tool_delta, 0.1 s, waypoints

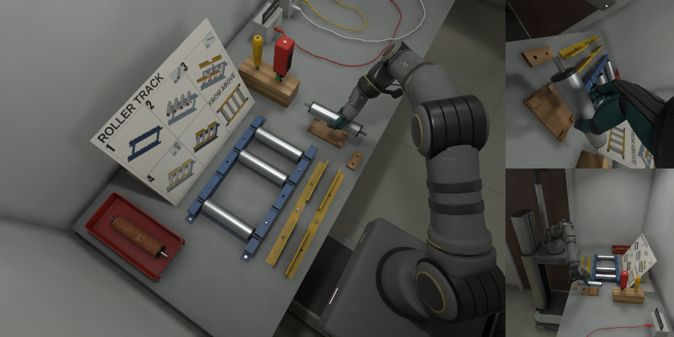R 241 726 428, -32 92 21, -54 0 -84, 32, tips 13 16 105, 20 61 105, 6 61 105. Base. Camera 813, 0 94 35, 100 0 0

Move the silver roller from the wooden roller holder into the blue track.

R494516498500500500486t502527491i498486496m499486495
